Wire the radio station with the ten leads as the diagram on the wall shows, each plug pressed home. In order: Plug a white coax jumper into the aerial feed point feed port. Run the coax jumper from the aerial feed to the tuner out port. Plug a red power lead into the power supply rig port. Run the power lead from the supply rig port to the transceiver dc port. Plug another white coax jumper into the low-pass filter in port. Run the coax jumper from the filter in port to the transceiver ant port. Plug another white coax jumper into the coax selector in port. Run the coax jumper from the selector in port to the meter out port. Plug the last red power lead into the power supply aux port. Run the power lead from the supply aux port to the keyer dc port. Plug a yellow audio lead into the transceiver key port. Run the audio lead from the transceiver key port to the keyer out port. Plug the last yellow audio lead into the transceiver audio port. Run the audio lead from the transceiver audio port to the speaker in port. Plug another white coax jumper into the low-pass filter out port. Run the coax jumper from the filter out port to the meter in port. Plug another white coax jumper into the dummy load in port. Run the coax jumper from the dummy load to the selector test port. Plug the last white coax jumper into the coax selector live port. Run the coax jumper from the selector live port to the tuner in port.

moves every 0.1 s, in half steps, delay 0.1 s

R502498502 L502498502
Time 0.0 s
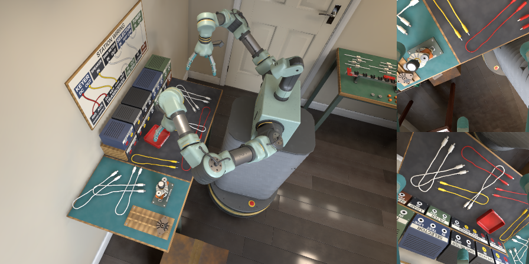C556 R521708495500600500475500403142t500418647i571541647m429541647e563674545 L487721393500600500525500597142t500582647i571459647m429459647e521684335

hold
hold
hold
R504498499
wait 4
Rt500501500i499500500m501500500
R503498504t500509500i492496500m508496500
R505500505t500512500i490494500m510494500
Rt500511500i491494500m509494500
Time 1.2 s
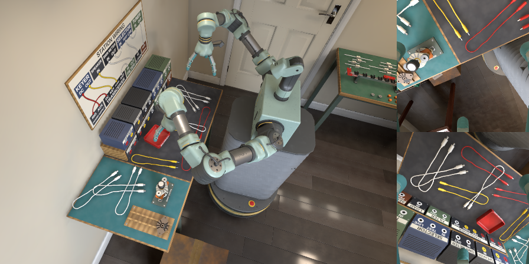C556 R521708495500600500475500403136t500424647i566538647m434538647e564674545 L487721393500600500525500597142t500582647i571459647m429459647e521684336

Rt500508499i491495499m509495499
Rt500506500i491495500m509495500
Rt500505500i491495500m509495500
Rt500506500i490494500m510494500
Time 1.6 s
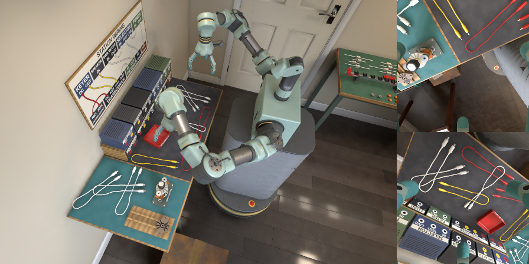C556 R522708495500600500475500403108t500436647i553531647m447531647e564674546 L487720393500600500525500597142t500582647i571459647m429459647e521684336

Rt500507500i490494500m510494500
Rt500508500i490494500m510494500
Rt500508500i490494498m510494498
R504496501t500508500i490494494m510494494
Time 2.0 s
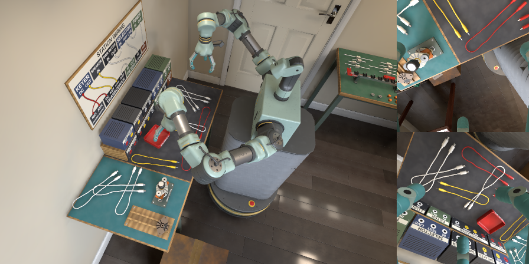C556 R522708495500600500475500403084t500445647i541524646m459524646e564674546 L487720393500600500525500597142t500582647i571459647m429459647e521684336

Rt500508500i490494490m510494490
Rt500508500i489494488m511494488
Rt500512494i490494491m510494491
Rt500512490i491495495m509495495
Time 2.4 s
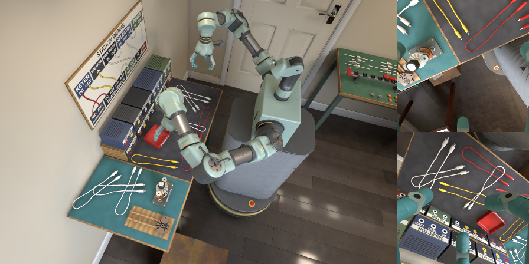C556 R522708495500600500475500403058t500454647i528516635m472516635e564674546 L487720393500600500525500597142t500582647i571459647m429459647e521684335

Rt500511488i491495499m509495499
Rt500511491i495497500m505497500
Rt500509495i496497500m504497500
Rt500507498i497498500m503498500
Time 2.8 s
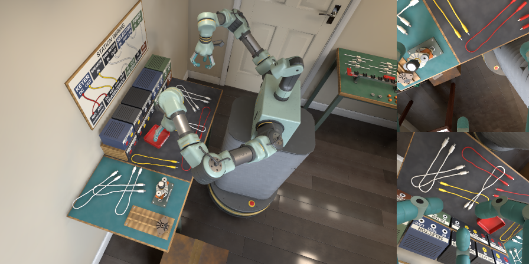C556 R522708495500600500475500403033t500471633i519511633m481511633e564674546 L487721393500600500525500597142t500582647i571459647m429459647e521684335

R504498499t500505500i498499500m502499500
R504498499498498500500t500505500
R506500497498496500500t500506500
R505502495496492499500t500504498i496498497m504498497
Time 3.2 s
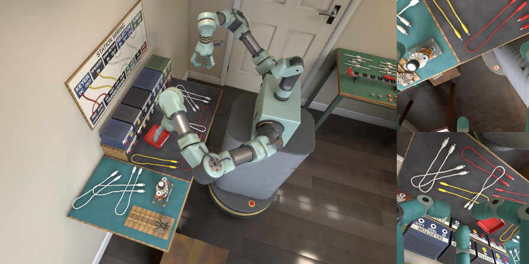C556 R522708495500600499475499403027t500477633i518510633m482510633e564674546 L487721393500600500525500597142t500582647i571459647m429459647e521684335

R507504493493490497500t500501500i499500500m501500500
R507506491492486497500t500501500e501504504
R508506489489484495500i502501501m498501501e503502504
R512506486487480496500e503504506
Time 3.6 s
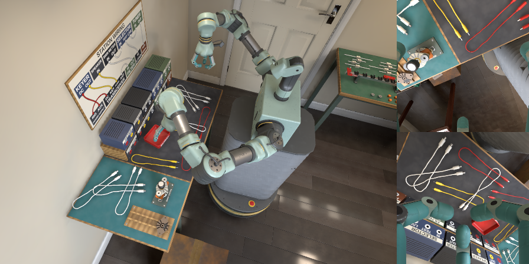C556 R523709493502600495483495402023t500480632i517510632m483510632e564675547 L487720393500600500525500597142t500582647i571459647m429459647e521684335

R514508484485478496500i501500500m499500500e499512506 L504496499
R515508480481476497500e499514508
R515508478479474495500e499516510
R516506473475472495500e501514510
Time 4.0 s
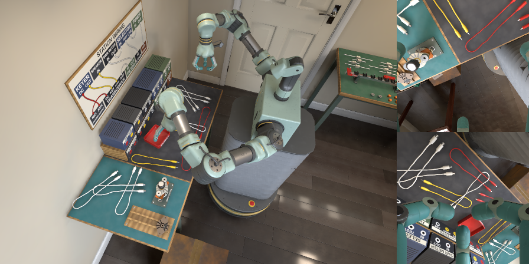C556 R525710490506599486496486401024t500480632i517510632m483510632e564677548 L487720393500600500525500597142t500582647i571459647m429459647e521684335

R518506471473468496500e499516510
R522504467469468496500e502516512
R523502462465468497500e502518514
R525498460461468497500e504520516
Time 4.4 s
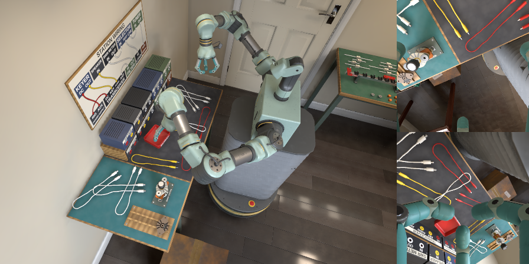C556 R528711484513595471514469406024t500480632i517510632m483510632e565679550 L487720393500600500525500597142t500582647i571459647m429459647e521683335

R526494458457468498500e502522514
R526488456453470499500e504522516
R525482452451472499500e504522516
R525476452448474501500e504524516
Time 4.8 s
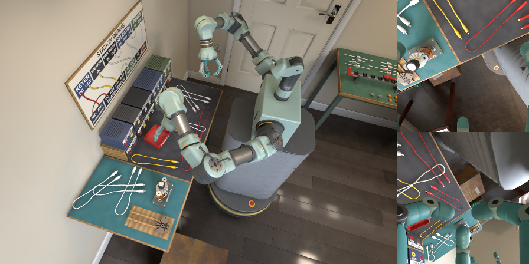C556 R532710477520586453528449419024t500480632i517510632m483510632e566682553 L487720393500600500525500597142t500582647i571459647m429459647e521683335

R525468450444476502500e504524516
R522460452440480503500e506526517
R518452453438486503500e506526517
R512444458436490505500e509528519
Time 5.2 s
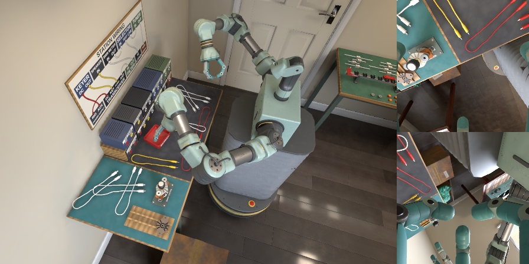C556 R536703466528564428539424448024t500480632i517510632m483510632e568686556 L487720393500600500525500597142t500582647i571459647m429459647e521683335

R505436463434496505500e509530519
R497430468434502503500e511530519
R486424476434510503500e511530519
R478422485434516501500e513534520
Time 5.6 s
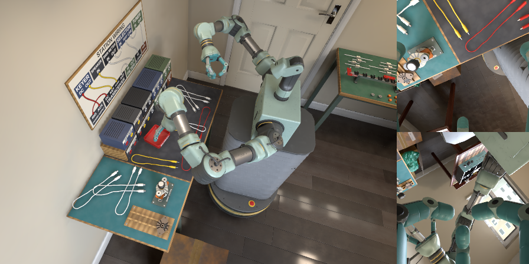C556 R536693460527537411542412477024t500480632i517510632m483510632e570691559 L487720393500600500525500597142t500582647i571459647m429459647e521684335

R465420495435522499500e513534520
R454424506437528497500e513532518
R440428517443536496500e515530518
R429436528447542493500e517528518
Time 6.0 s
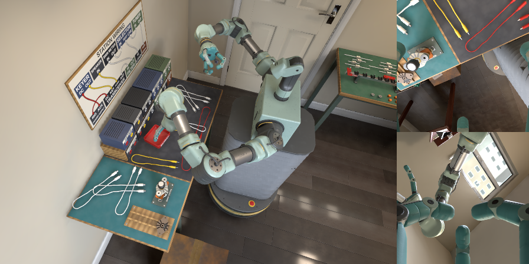C556 R527677460512497401541409508024t500480632i517510632m483510632e573695563 L487720393500600500525500597142t500582647i571459647m429459647e521683335

R417448538452550491500e519526518
R406460550458554486500e519526518
R396476561467560482500e521524517
R389492572475564479500e520520515
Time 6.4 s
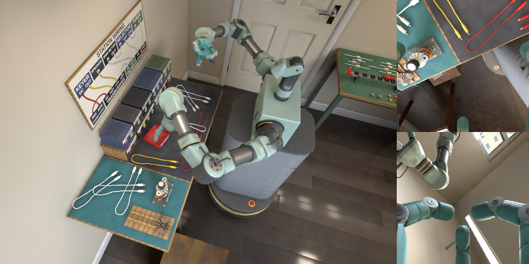C556 R510669468481472406539410519024t500480632i517510632m483510632e576699566 L487720393500600500525500597142t500582647i571459647m429459647e521683335

R388512581484568476500e522518515
R391528588494570473500e522516515 L502498500
R400546591506568469500e522510513
R414558593514564468500
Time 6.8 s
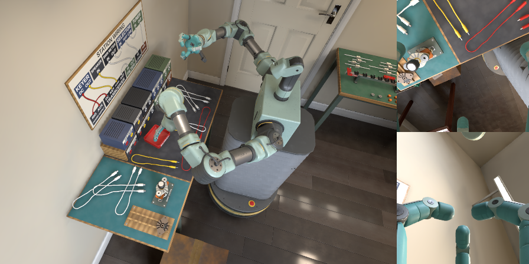C556 R492672481446471421533406512024t500480632i517510632m483510632e581702569 L487720393500600500525500597142t500582647i571459647m429459647e521683335

R429570595519558465500e524500511
R445578595525554462500e521498509
R463586592529548460500e521498509
R480592588532540457500e519498507
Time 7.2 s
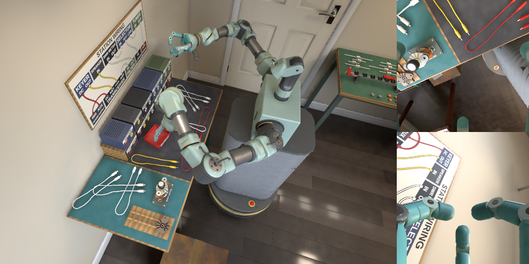C556 R478687500417497445510401490024t500480632i517510632m483510632e585702571 L487720393500600500525500597142t500582647i571459647m429459647e521683335

R498596583534534455500e519498507
R513600579536528452500e517498506
R528600571537520450500e515494504
R542598567537514450500e519494505
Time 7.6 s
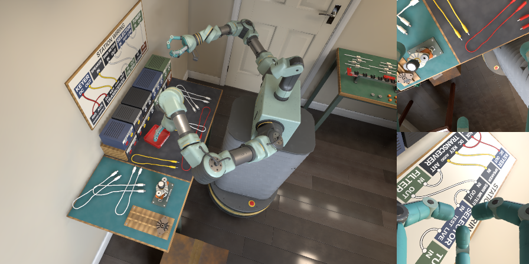C556 R478703513412526461484405473024t500480632i517510632m483510632e589702572 L487720393500600500525500597142t500582647i571459647m429459647e521684335

R555594559537508448500e515496504
R566588555535502451500e515498504
R576580550535496451500e515498504
R583574545533490451500e515498504
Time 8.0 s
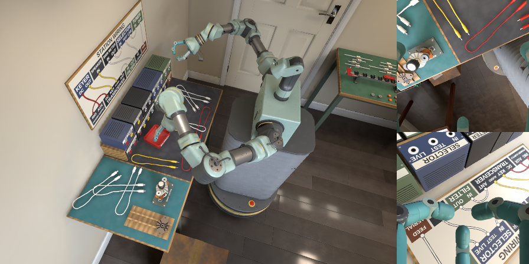C556 R489722525425561475454424454024t500480632i517510632m483510632e593701574 L487720393500600500525500597142t500582647i571459647m429459647e521684335

R588566538531484451500e515496504
R590556536530480453500e513500504
R590548534528478458500e510498503
R590540534527476460500e510500503
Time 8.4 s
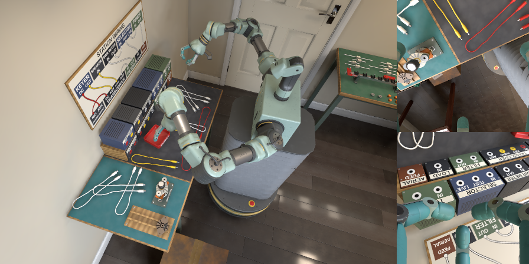C556 R503733531444580481443445439024t500480632i517510632m483510632e597701575 L487720393500600500525500597142t500582647i571459647m429459647e521683335

R588532534525474462500e510500503
R583526533521470465500e510502503
R579518533520470467500e510502503
R574514536518470471500e515502504
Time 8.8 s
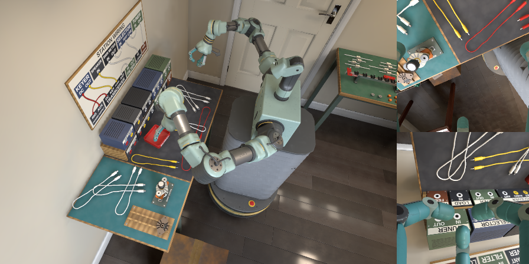C556 R518739537466593486445468423024t500480632i517510632m483510632e600702575 L487720393500600500525500597142t500582647i571459647m429459647e521684335

R570510537519470475500e510504503
R564506535517470477500
R557504534515470480500
R551502535512472482500
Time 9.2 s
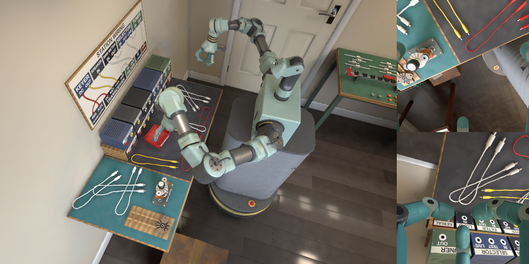C556 R531741544483598491458485411024t500480632i517510632m483510632e603702576 L487720393500600500525500597142t500582647i571459647m429459647e521684335

R545500534512474484500
R541498531510476484500e504504501
R536498529510478486500e502508502
R532498526508480489500
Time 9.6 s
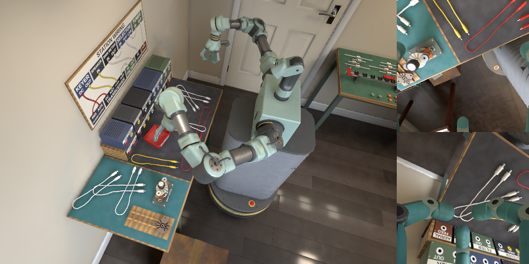C556 R539742550493600496471494405024t500480632i517510632m483510632e606703577 L487720393500600500525500597142t500582647i571459647m429459647e521684335

R527498522507482491500
R523496519505484493500
R520496515503488495500
R516496512503490495500
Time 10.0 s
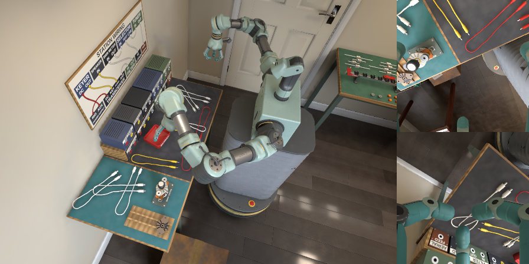C556 R543742554498600499480498402024t500480632i517510632m483510632e608703577 L487720393500600500525500597142t500582647i571459647m429459647e521684336

R513496508503492495500
R509496505
hold
hold
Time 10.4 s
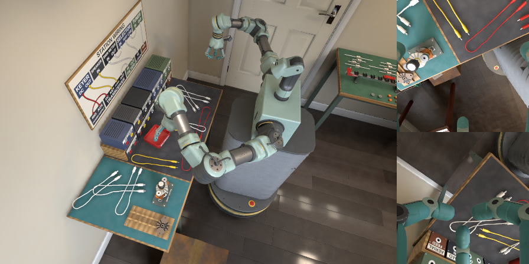C556 R544742555500600500484500401024t500480632i517510632m483510632e608703577 L487720393500600500525500597142t500582647i571459647m429459647e521684336

hold
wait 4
B501501501
B504508506
R499496496 B509520515
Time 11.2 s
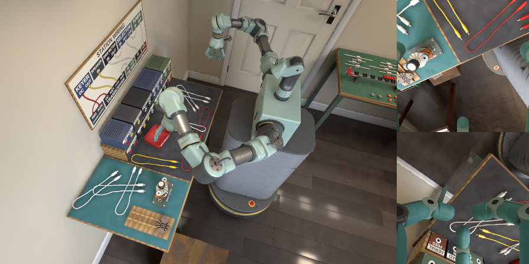C556 R543742555500600500484500401024t500480632i517510632m483510632e606703576 L487720392500600500525500597142t500582647i571459647m429459647e521684334

B514532525
B518543533
B521552539
B524557542
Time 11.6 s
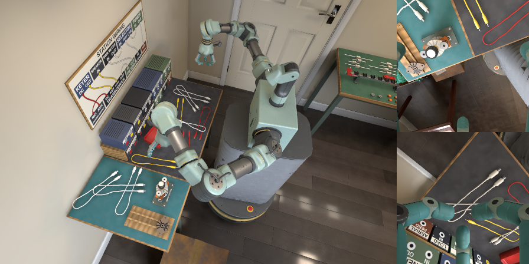C556 R517742527500600500495500400024t500480632i517510632m483510632e582703560 L478721360500600500514500599142t500582647i571459647m429459647e520684311

B525559544
B524558544
B522555542
B520548537
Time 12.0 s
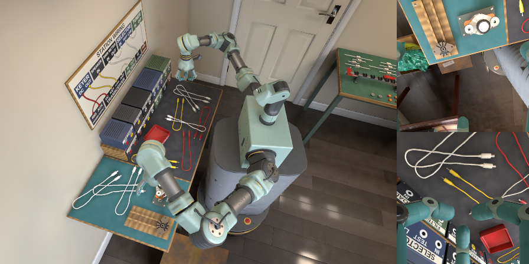C556 R491742493500600500508500400024t500480632i517510632m483510632e551703533 L474721323500600500502500600142t500582647i571459647m429459647e520684278

B516539531
B512528522
B507516513
hold
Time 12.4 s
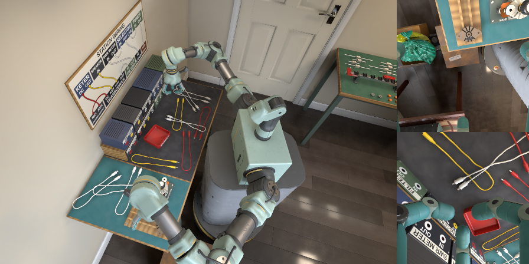C556 R481741476500600501513501401024t500480632i517510632m483510632e536703517 L473721305500600501496499600142t500582647i571459647m429459647e523683261

hold
hold
hold
hold
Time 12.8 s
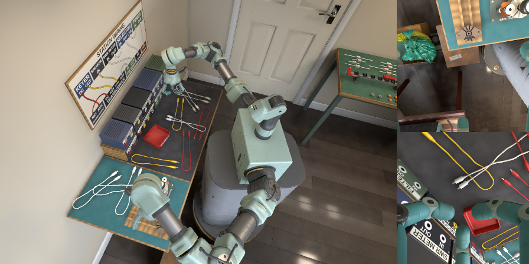C556 R481742478500600500513500401024t500480632i517510632m483510632e536703517 L474720307500600500496500600142t500582647i571459647m429459647e523684261

hold
hold
hold
hold
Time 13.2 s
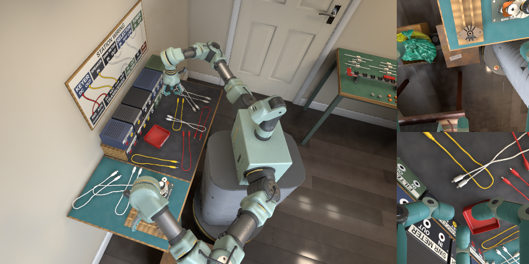C556 R481742478500600500513500401024t500480632i517510632m483510632e535703517 L473720306500600500496500600142t500582647i571459647m429459647e523684261

E493499
E470494
E437488
E407482
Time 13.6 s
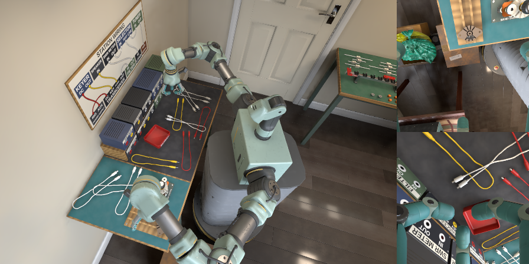C556 R481742478500600500513500401024t500480632i517510632m483510632e536703517 L473720306500600500496500600142t500582647i571459647m429459647e523684261

E390479
E395479
E419484
hold
